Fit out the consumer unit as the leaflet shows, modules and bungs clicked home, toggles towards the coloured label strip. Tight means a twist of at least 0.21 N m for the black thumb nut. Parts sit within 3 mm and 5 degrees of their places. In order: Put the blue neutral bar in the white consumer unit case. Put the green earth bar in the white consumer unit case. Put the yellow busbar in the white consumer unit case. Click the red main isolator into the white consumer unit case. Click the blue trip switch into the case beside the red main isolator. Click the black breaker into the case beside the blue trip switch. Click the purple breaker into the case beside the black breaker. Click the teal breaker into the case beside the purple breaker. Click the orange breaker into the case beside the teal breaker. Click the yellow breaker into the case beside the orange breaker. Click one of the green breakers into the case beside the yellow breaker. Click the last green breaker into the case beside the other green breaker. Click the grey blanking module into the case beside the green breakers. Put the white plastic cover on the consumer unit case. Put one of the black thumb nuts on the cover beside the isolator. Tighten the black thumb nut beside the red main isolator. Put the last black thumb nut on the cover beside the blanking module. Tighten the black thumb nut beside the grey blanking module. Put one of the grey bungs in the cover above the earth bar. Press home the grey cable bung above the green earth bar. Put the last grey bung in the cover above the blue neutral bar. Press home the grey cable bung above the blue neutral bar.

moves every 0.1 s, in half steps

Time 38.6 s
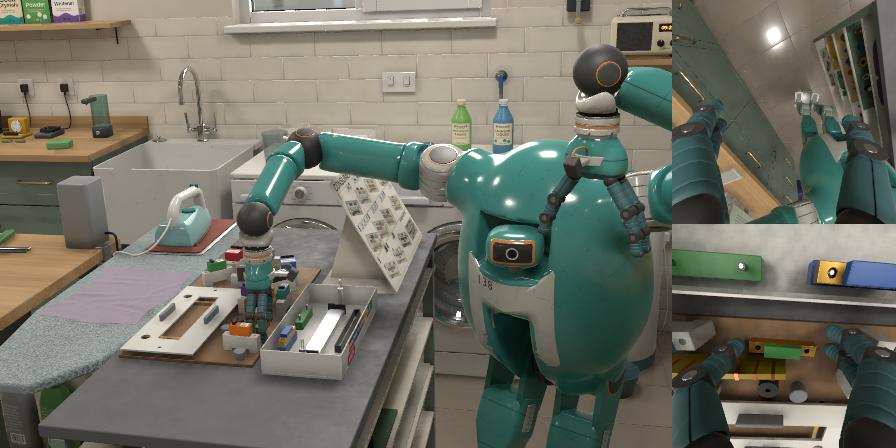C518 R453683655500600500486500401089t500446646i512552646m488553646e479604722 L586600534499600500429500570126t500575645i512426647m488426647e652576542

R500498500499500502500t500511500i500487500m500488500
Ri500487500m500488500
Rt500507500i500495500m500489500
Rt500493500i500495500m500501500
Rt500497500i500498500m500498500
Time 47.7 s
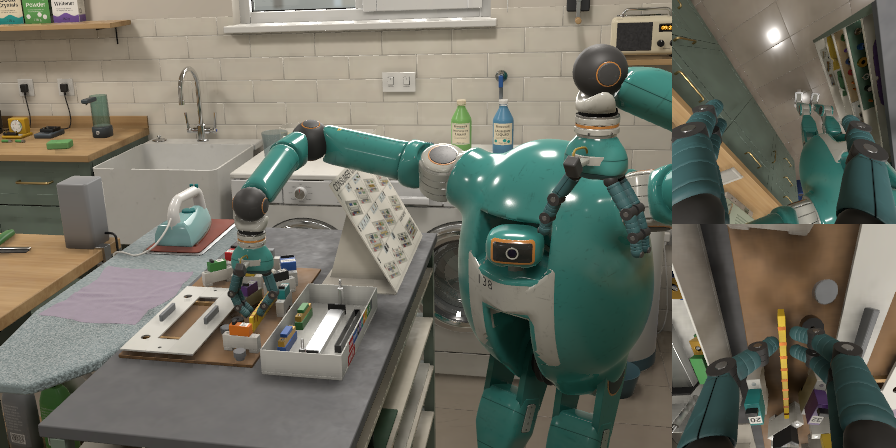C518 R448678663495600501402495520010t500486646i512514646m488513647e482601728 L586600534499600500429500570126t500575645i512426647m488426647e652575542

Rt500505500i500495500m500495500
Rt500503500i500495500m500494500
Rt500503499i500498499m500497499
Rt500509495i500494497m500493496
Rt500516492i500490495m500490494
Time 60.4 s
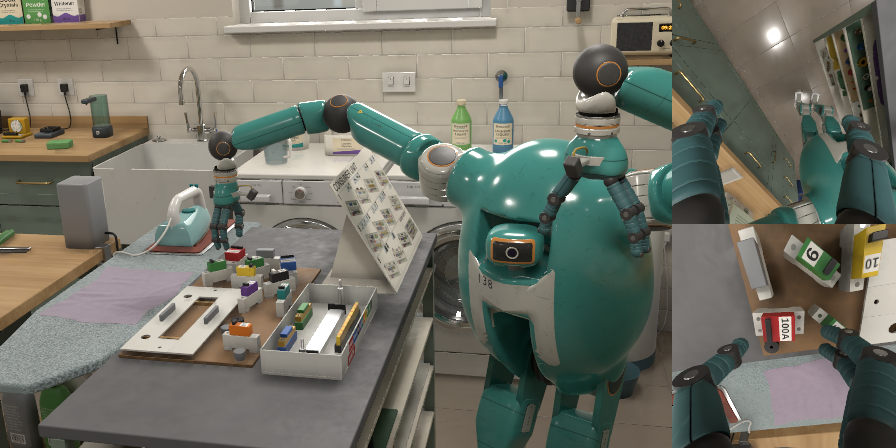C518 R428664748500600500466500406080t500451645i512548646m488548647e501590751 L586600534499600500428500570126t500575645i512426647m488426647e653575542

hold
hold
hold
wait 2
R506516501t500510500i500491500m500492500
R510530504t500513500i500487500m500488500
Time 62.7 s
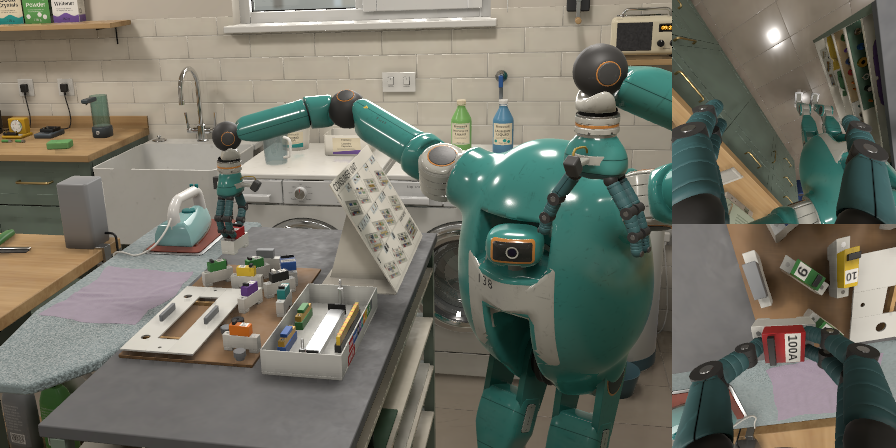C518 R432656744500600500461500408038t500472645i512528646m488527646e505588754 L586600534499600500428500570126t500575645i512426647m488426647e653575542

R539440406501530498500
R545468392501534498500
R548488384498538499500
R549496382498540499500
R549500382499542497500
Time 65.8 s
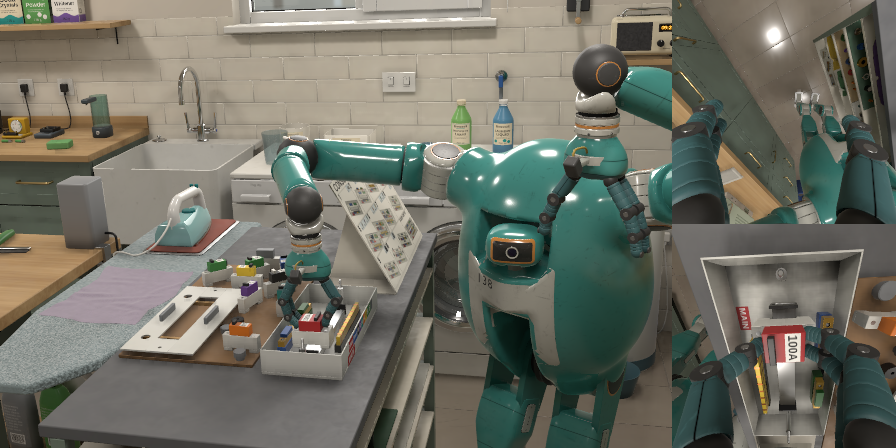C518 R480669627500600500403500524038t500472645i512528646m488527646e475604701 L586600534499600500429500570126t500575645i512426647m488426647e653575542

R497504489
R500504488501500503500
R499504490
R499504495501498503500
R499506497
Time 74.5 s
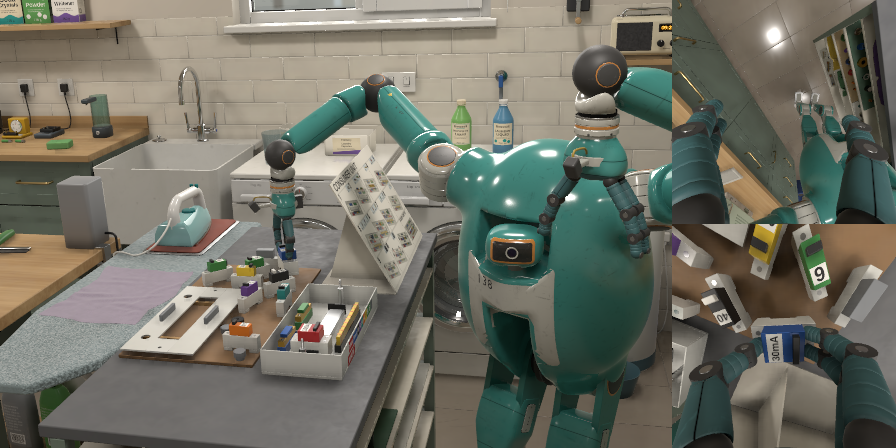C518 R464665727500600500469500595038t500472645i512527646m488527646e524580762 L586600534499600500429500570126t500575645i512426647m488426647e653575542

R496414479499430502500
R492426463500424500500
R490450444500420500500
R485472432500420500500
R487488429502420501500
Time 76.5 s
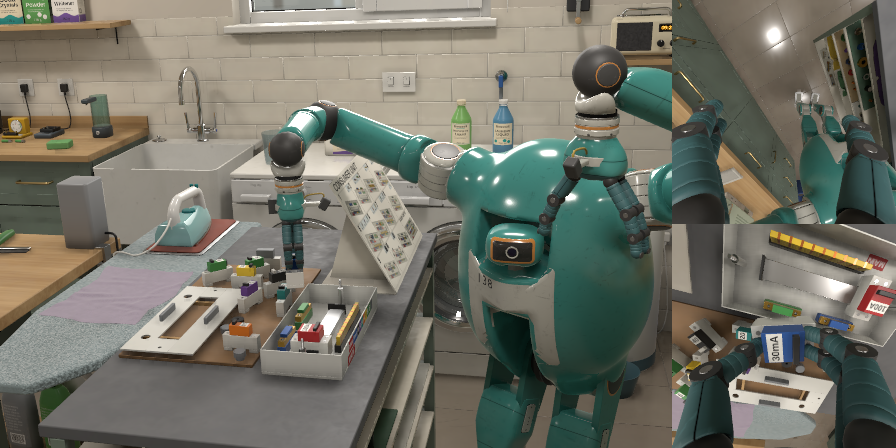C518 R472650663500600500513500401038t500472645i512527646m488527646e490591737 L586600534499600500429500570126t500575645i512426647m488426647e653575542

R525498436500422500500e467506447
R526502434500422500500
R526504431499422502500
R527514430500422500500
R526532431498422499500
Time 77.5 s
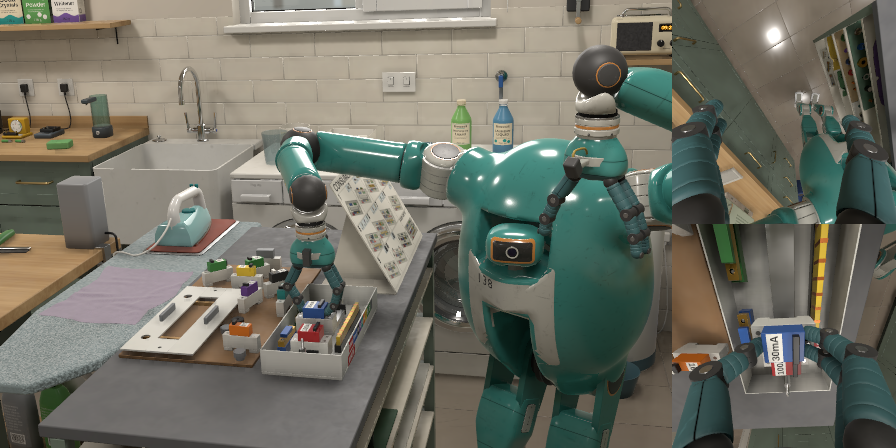C518 R482667636500600500597500476038t500472645i512527646m488527646e477601710 L586600534499600500429500570126t500575645i512426647m488426647e653575542

R500514500
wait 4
R500500500
hold
hold
hold
R501500498
R500502496502500501500
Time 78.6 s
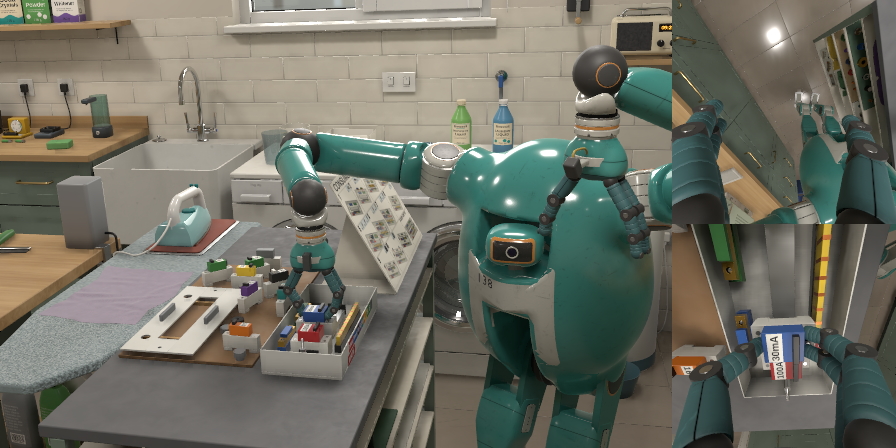C518 R482668636500600500597500476038t500472645i512527646m488527646e476602710 L586600534499600500428500570126t500575645i512426647m488426647e653575542

R498504492
R497506489502500501500
R499506490
R499506490503500499500
R498506492
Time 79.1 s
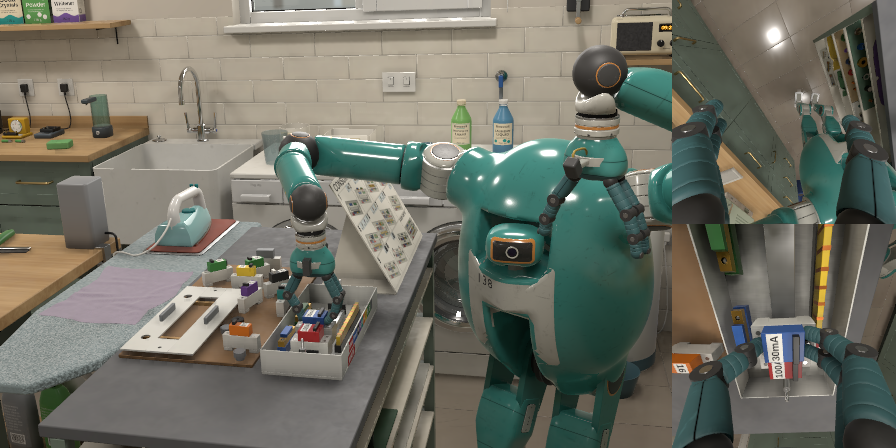C518 R482670634500600501597501476038t500472645i512527646m488527646e476603707 L586600534499600500429500570126t500575645i512426647m488426647e653575542

R499506495
R500508496
R500510496
R499512497
R499514497
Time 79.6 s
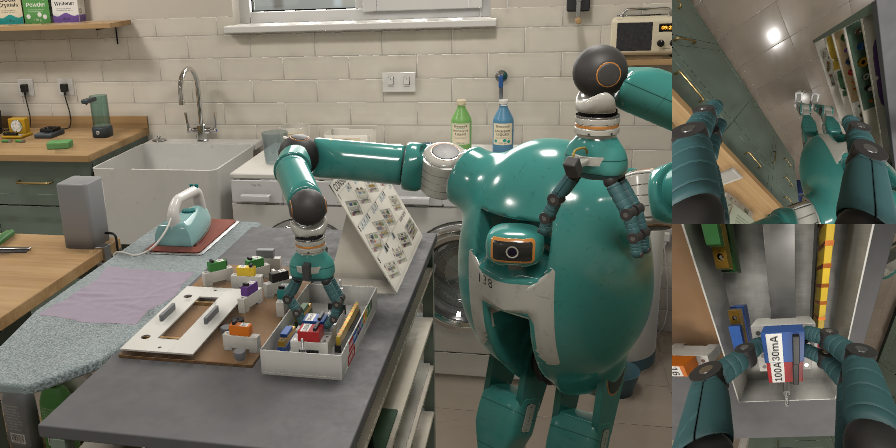C518 R481672633500600502597500476038t500472645i512527646m488527646e475604706 L586600534499600500429500570126t500575645i512426647m488426647e653575542

R499516497
R499518497
R498520496500500500500
R498524496
R499524497
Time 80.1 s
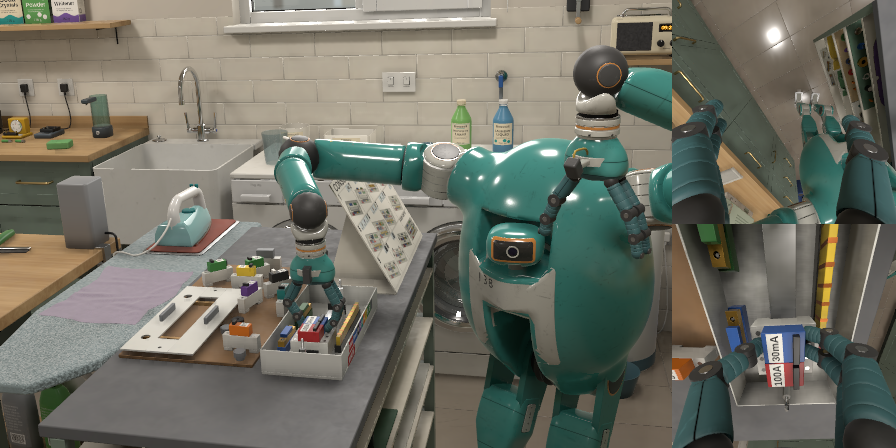C518 R481673633500600502597501476038t500472645i512527646m488527646e475605706 L586600534499600500429500570126t500575645i512426647m488426647e653575542

R499524497
R498526496
R497500498 L497502498
hold
R498504496
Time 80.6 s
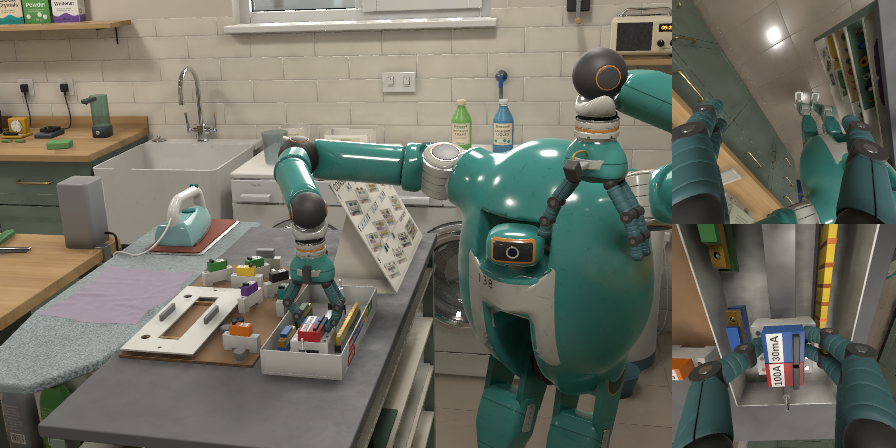C518 R481673633500600502597500476038t500472644i512527646m488527646e475605706 L586601534500600500428500570126t500575645i512426647m488426647e653576542

L500496500
hold
hold
R498498496
R498492496
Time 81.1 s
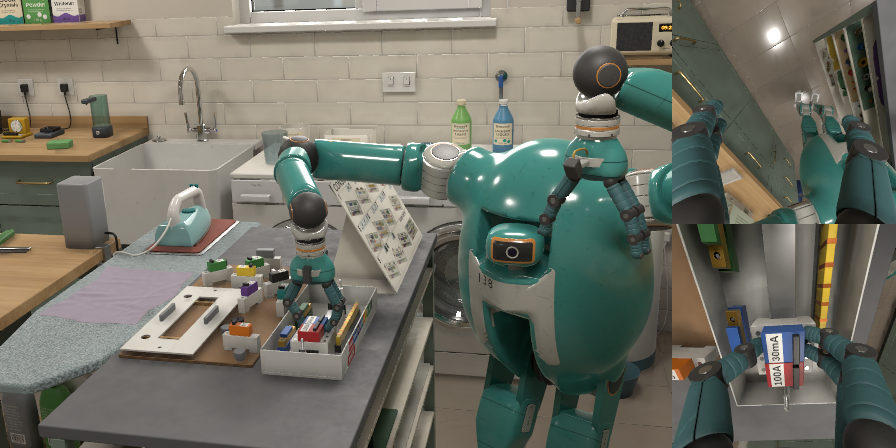C518 R481673633500600502597500476038t500472644i512527646m488527646e475605706 L586600534499600500428500570126t500575645i512426647m488426647e653575542

hold
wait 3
R500498500500500500500
hold
hold
hold
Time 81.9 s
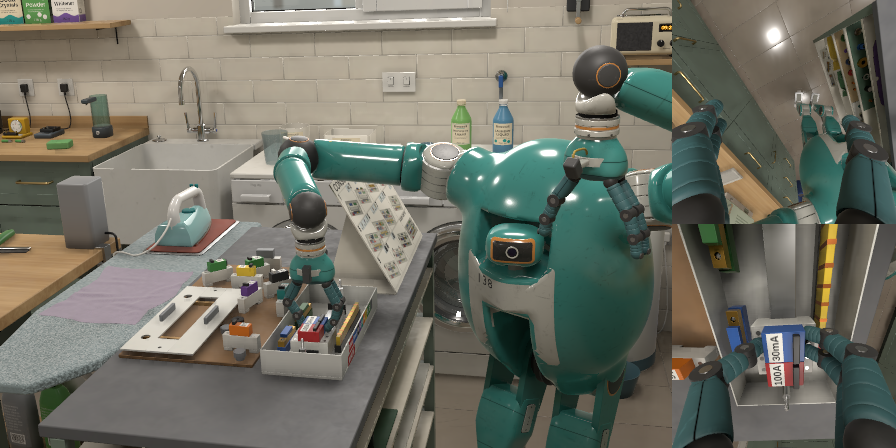C518 R481673633500600502597500476038t500472645i512527647m488527647e475605706 L586600534499600500428500570126t500575645i512426647m488426647e653575542

R500498500
hold
L500500500
hold
Rt500522493i500482495m500482495
Rt500511497i500491498m500491498
R499494497t500499500i500500501m500500501
Rt500498500i500502500m500502500
R499494497499500502500t500497500i500503500m500503500
R498488499499502502500t500497500i500503499m500503499
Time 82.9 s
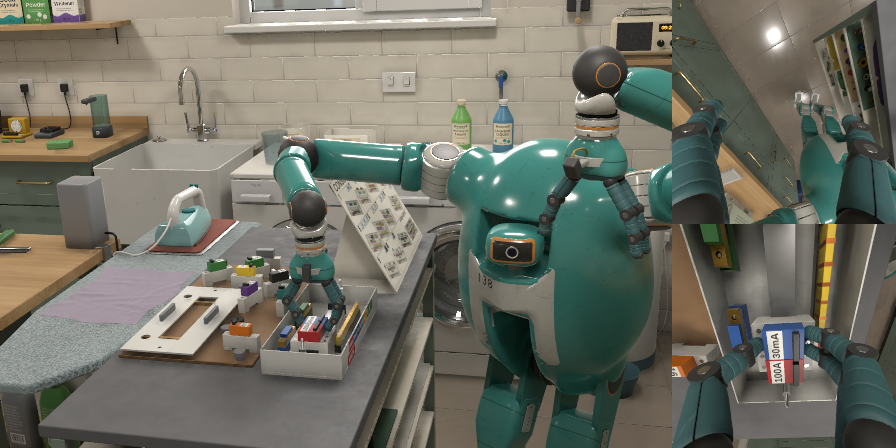C518 R481672633500600502597501476043t500469645i512530647m488530647e475605706 L586600534499600500429500570126t500575645i512426647m488426647e653575542

R499476502500504500500t500492500i500509499m500509499
R496458518500518500500t500484501i500516500m500516500
R487442544500540500500t500482500i500518500m500518500
R482450568500560500500
R477474587500572500500t500493500
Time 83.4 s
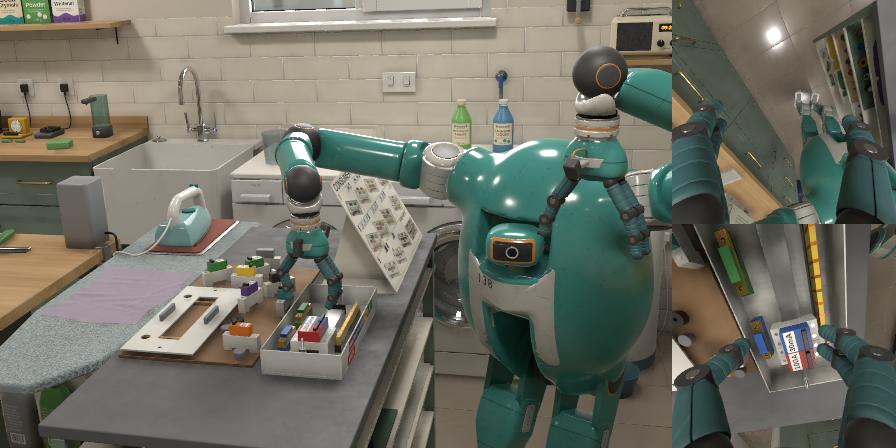C518 R479661641499600501587501450079t500451645i512547647m488547647e478599715 L586600534499600500429500570126t500575645i512426647m488426647e653575542

R474494592500578500500
R473498589500578500500
R477500584500578500500m500501500
R479500581500578500500
R477500580500578500500
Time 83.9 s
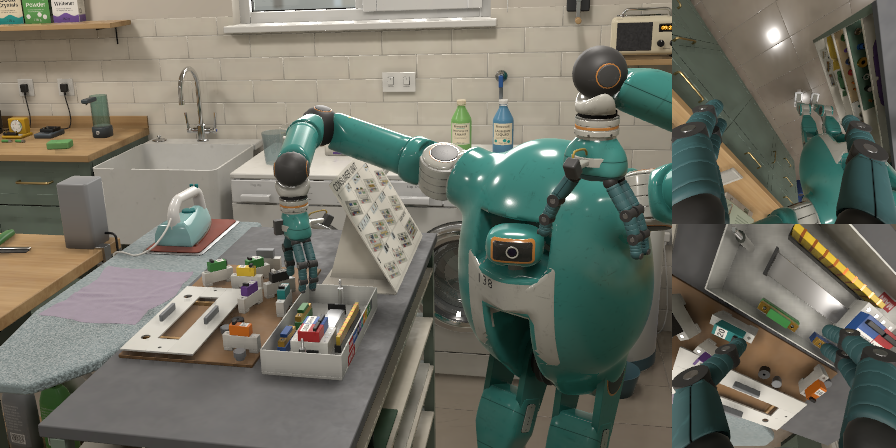C518 R473660663500600501538501408084t500449646i512550647m488550647e489593737 L586600534499600500428500570126t500575645i512426647m488426647e653575542

R476500581500578500500
R475500583501578498500
R476500586501578498500
R473500589500578500500
R472500595500576500500e556482543
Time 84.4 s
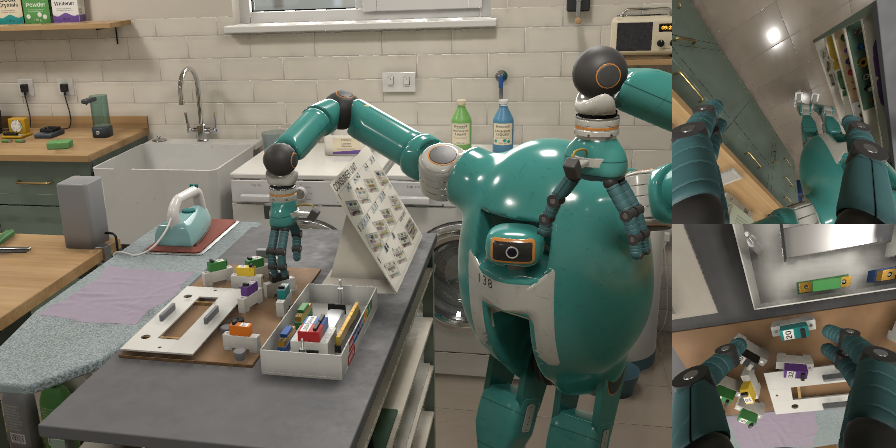C518 R466660688500600500459500409084t500449646i512550647m488550647e503587751 L586600534499600500428500570126t500575645i512426647m488426647e653575542

R474502592500566500500
R477504580500550500500
R484512556500530500500
R491518527500514500500
R496516510
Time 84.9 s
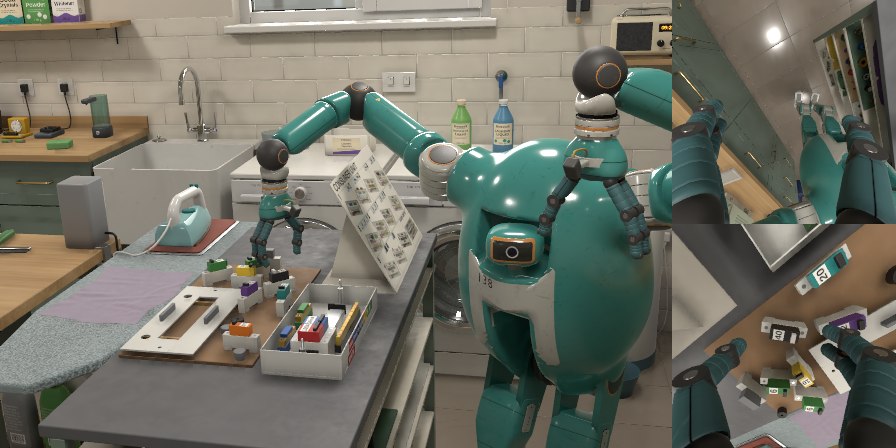C518 R461662706500600499427500432084t500449646i512550647m488550647e512584757 L586600534499600500428500570126t500575645i512426647m488426647e653575542

hold
hold
hold
hold
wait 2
R498516499t500505500i500495500m500495500
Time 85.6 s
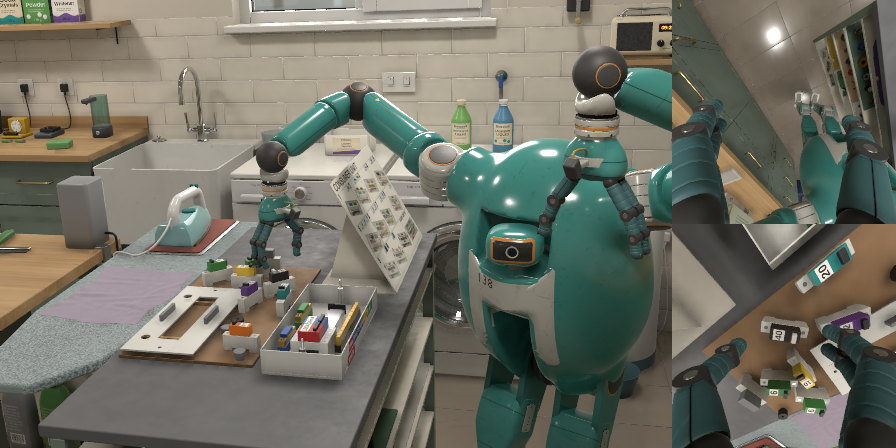C518 R460663706500600500427500432084t500449646i512550647m488550647e512584757 L586600534499600500429500570126t500575645i512426647m488426647e653575542

R498534499502500501500t500512500i500488500m500488500
R498540499i500488500
R499536497t500508500i500488500m500488500
R498532499t500504500i500488500m500488500
R500524500t500509500i500488500m500488500
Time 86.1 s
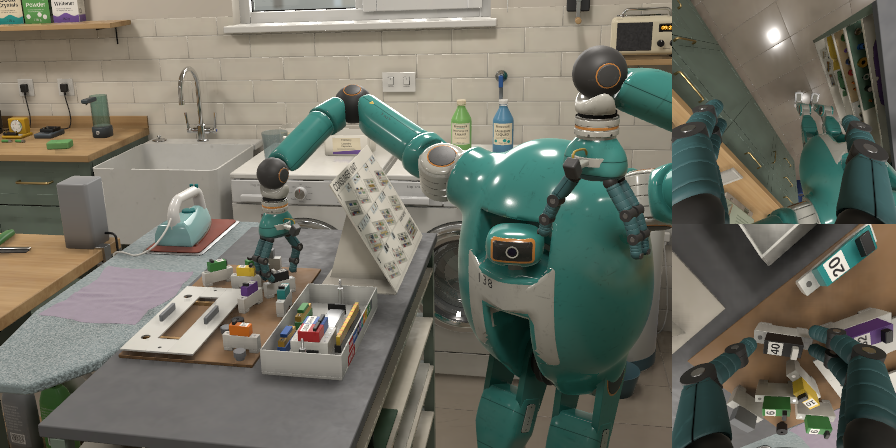C518 R460673706500600501427500432055t500461646i512533647m488534647e508585755 L586600534499600500429500570126t500575645i512426647m488426647e653575542

R500512500t500511500i500488500m500488500
Rt500512500i500494500m500490500
Rt500511500i500495500m500494500
Rt500504499i500498499m500497499
Rt500510497i500493498m500491497
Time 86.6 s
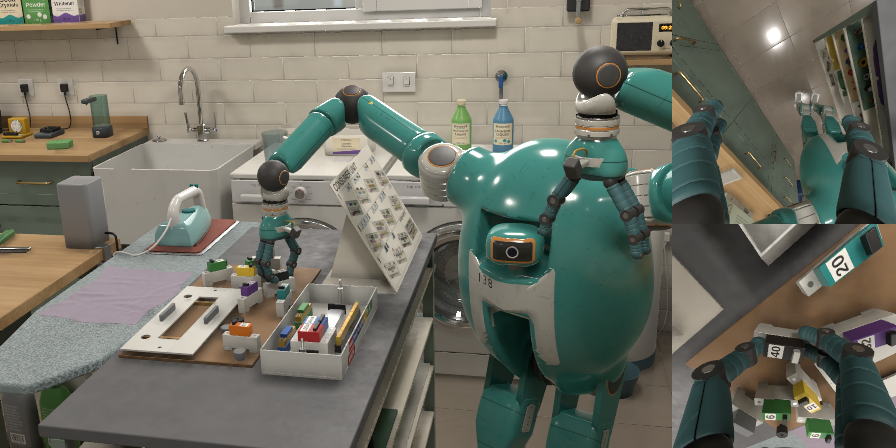C518 R460674706500600501427500432038t500471646i512524647m488527648e508585755 L586600534499600500429500570126t500575645i512426647m488426647e653575542

R500502500t500516494i500488496m500484495
Rt500518493i500487496m500482494
R500498500t500519494i500489497m500480494
R500486500500498500500m500478494
R502470497500492500500t500516495
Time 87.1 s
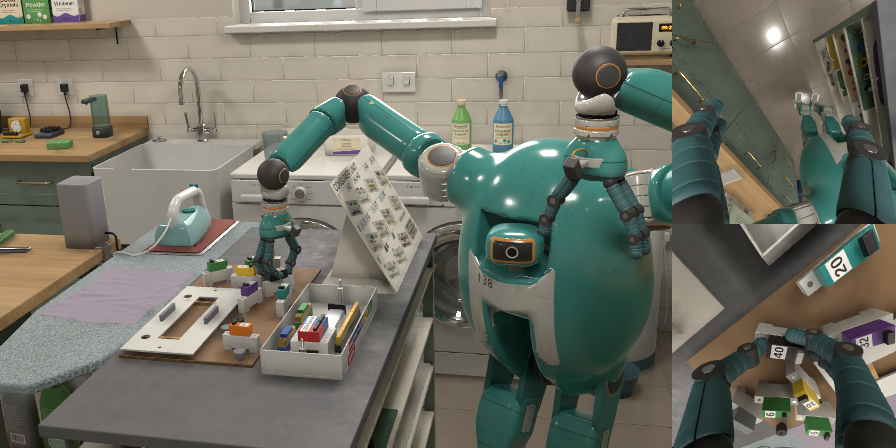C518 R460673706500600501427500432027t500475644i512510642m488529647e508585755 L586600534499600500428500570126t500575645i512426647m488426647e653575542

R506442487500474500500i500499500m500476493
R510422476500452500500
R517424457500436500500
R524438437500428500500
R528462428500424500500
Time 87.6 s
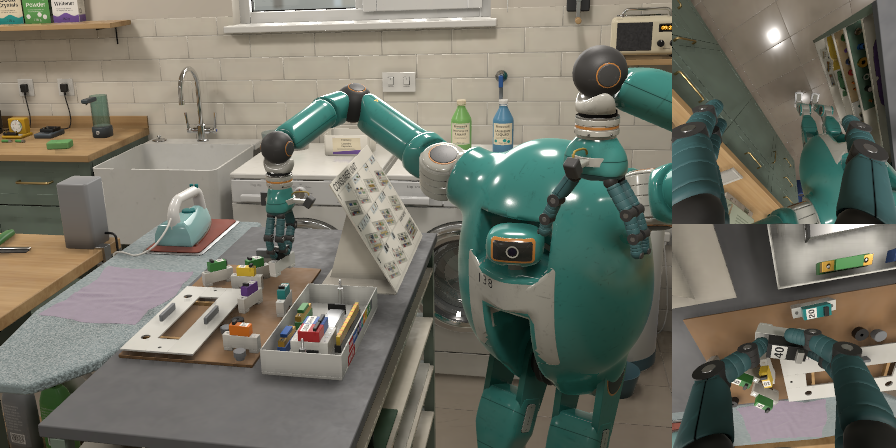C518 R464655695499600500472500404027t500475644i512509642m488529647e509584755 L586600534499600500428500570126t500575645i512426647m488426647e653575542

R530480424500424500500
R530492424500424500500
R528498428500424500500
R528500428500424500500
R528500428500426500500
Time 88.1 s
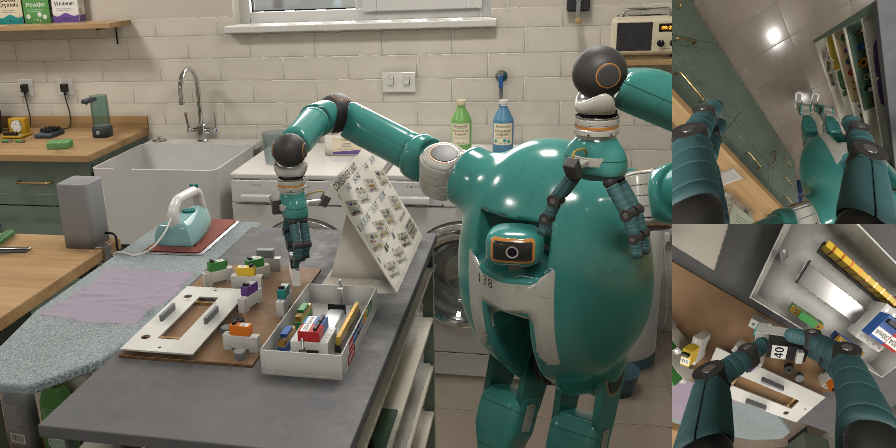C518 R472653674499600500542501409027t500475644i512509642m488529647e497588746 L586600534499600500428500570126t500575645i512426647m488426647e653575542

R529500426498426499500
R529500426498424499500
R530502424500424500500e454512437
R531506423500426500500
R531522423500428500500
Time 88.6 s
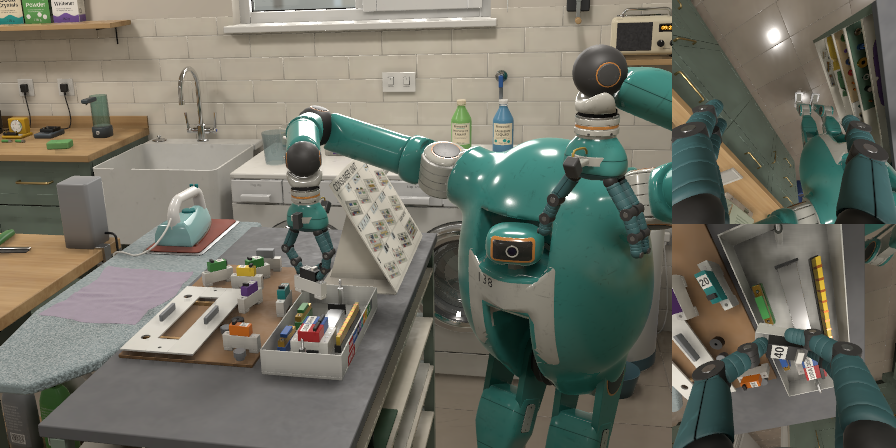C518 R479654656500600500587500452027t500475644i512509642m488529647e485593730 L586600534499600500429500570126t500575645i512426647m488426647e653575543

R528546428500430500500
R520558449498442499500
R509560473498458499500t500514496m500475492
R504548490497478501500
R502530497
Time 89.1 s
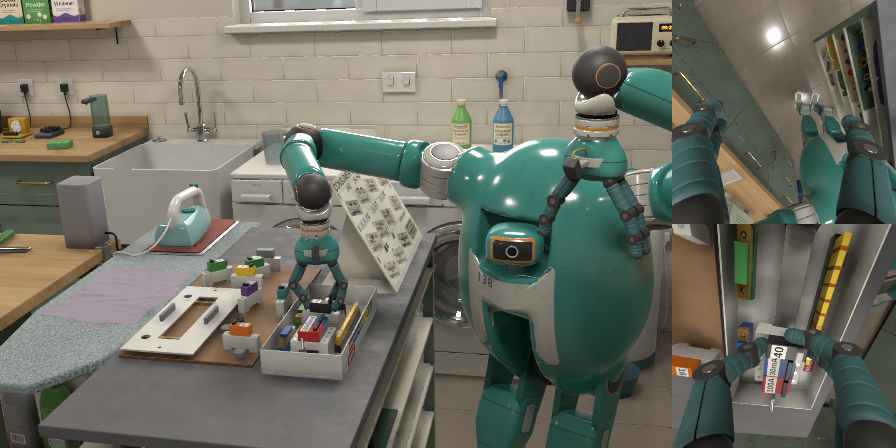C518 R484668644500600500600500496027t500475645i512509642m488529647e479601718 L586600534499600500429500570126t500575645i512426647m488426647e653575542

R503512499500500500500
R502504501
hold
hold
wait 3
R498500499
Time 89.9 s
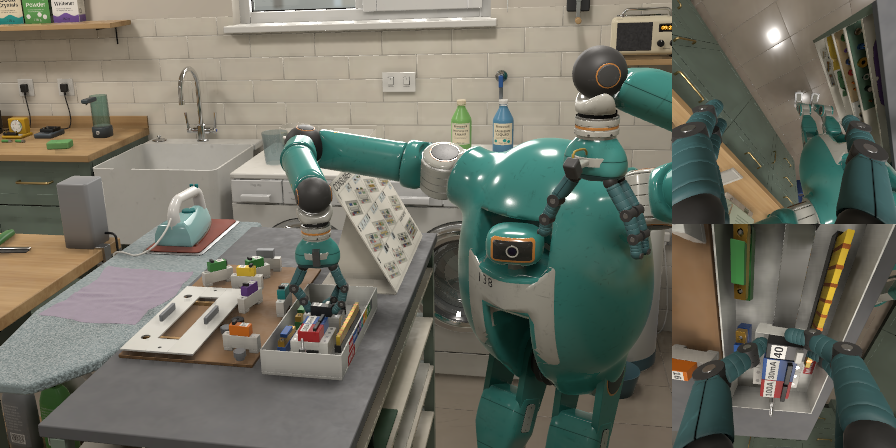C518 R484669644500600500600500496027t500475645i512509642m488529647e478601718 L586600534499600500428500570126t500575645i512426647m488426647e653575542

R496502495
R494504491499498497500
R495504490
R495504490499500497500
R495504492499500497500
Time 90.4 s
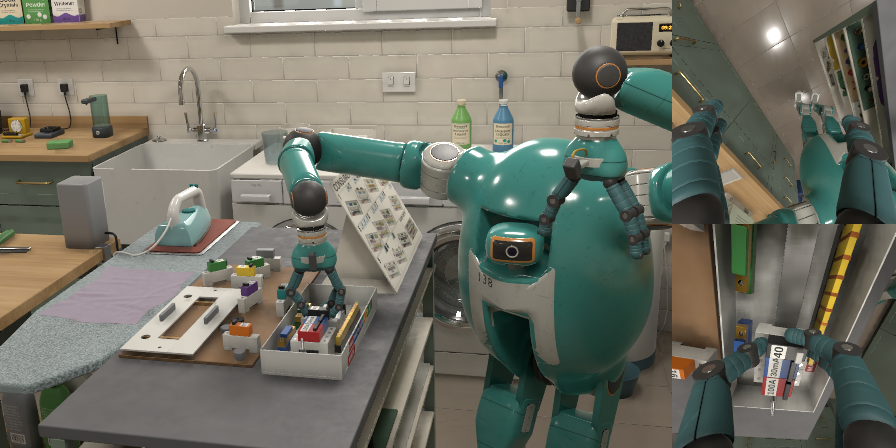C518 R483670642502600500600498497027t500475645i512509642m488529647e478603716 L586600534499600500428500570126t500575645i512426647m488426647e653575542

R495506492
R498508496501500498500
R498510499
R500510500e499496497
R500512500
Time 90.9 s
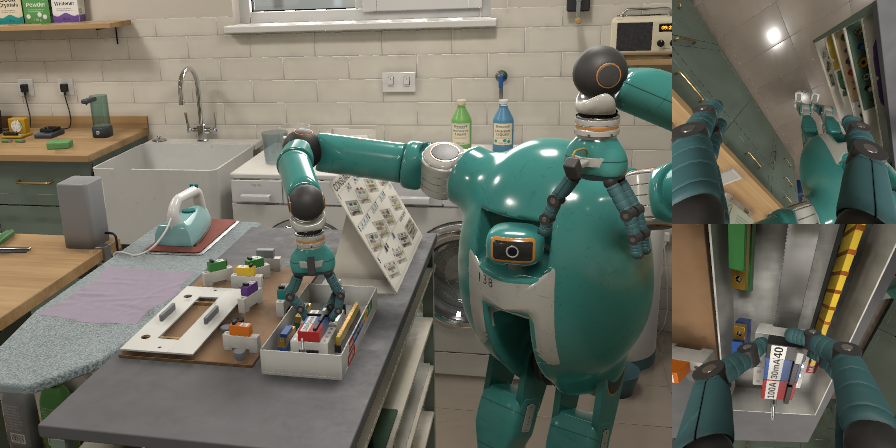C518 R482672641503600500600497497027t500475645i512509642m488529647e477603715 L586600534499600500429500570126t500575645i512426647m488426647e653575542

R498514499499500502500
R500516500
R500520500501500503500
R500522500502500504500
R500524500502502504500
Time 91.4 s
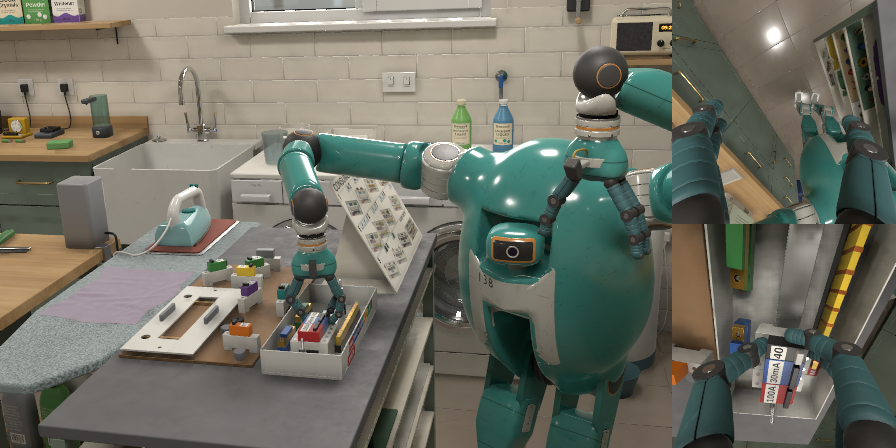C518 R482674641501600500600499497027t500475645i512509642m488529646e477603715 L586600534499600500428500570126t500575645i512426647m488426647e653575542

R499522502501502503500t500517494m500479495
R499524502
hold
R497502498500500500500 L497500498
R498500499501500498500
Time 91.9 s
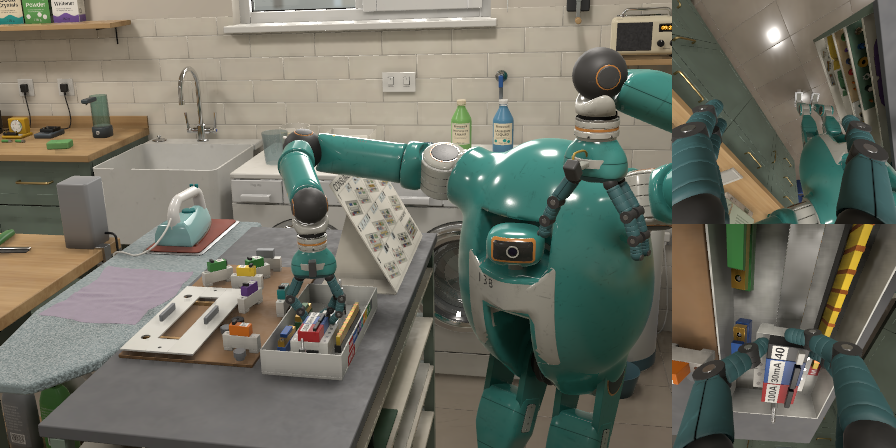C518 R482674641501600499600499497026t500477644i512509642m488531647e477603715 L586601533500600500428500570126t500575645i512426647m488426647e652575542

hold
hold
hold
hold
R500498500502500497500
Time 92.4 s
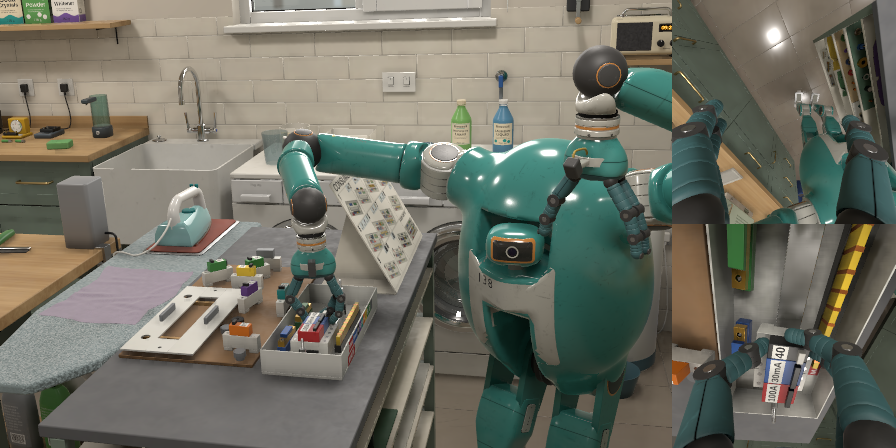C518 R482674641502600500600498497026t500477644i512509642m488531647e477603715 L586600534499600500428500570126t500575645i512426647m488426647e653575542

R500492500
R501492498501500498500
Ri500499500m500476494
hold
hold
R500500500t500517494i500499500m500476493
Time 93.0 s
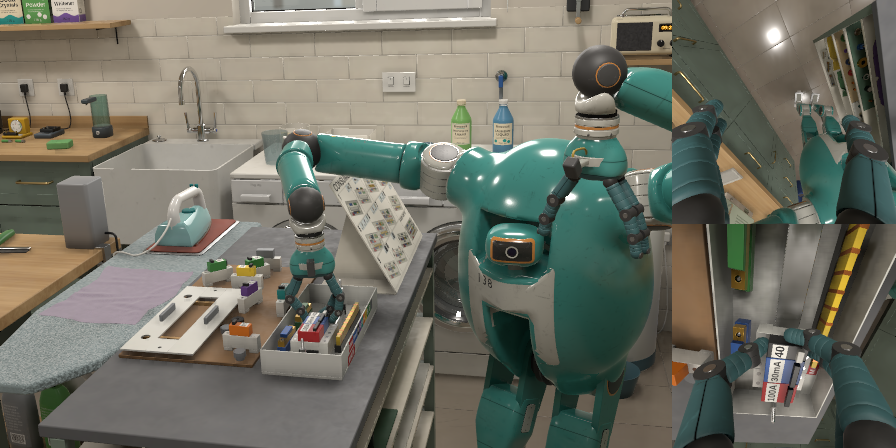C518 R482673641503600500600497497026t500476645i512508642m488530648e477603715 L586600534499600500429500570126t500575645i512426647m488426647e653575542

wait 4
L500502500
hold
hold
Rm500477494
R500498500t500508498m500489498
R500494500t500499500m500500501
Rt500498500i500502500m500502500
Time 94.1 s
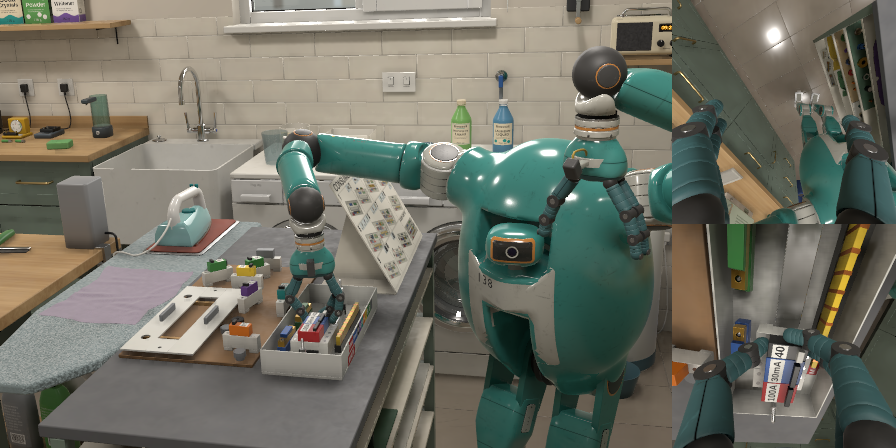C518 R482673641503600500600497497027t500475645i512507642m488531648e477603715 L586600534499600500429500570126t500575645i512426647m488426647e653575542

Rt500497499i500503500m500503499
R500498500t500497500i500505501m500503499
R500498500t500491500i500516502m500507499
R499486502500502500500t500483501i500528504m500514499
R496472507500508500500t500476501i500533504m500520499
